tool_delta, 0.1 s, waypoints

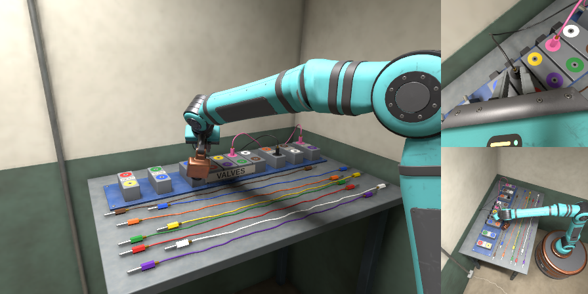R -61 342 986, -3 73 68, 100 3 1, 24. Base. Camera 452, 0 32 95, 100 0 0

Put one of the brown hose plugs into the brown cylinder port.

R520528435489500561500 B500500500
